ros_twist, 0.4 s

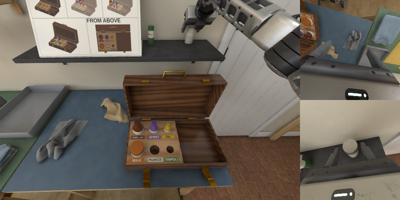R 757 -196 403, 74 2 -67, 4 -100 1, 63. L 292 386 382, 0 0 -100, -3 100 0, 110. Base. Head 0 45. Camera 121 0 559, 71 0 -71, 0 -100 0

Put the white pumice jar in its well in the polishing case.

right_twist: {linear: {x: 0.011, y: 0.001, z: -0.007}, angular: {x: 0.00, y: 0.00, z: 0.00}}
right_gripper: {position: 0.063}
left_twist: {linear: {x: 0.000, y: 0.000, z: 0.000}, angular: {x: 0.00, y: 0.00, z: 0.00}}
left_gripper: {position: 0.110}
cmd_vel: {linear: {x: 0.000, y: 0.000}, angular: {z: 0.000}}
head: {pan: 0.00, tilt: 0.00}
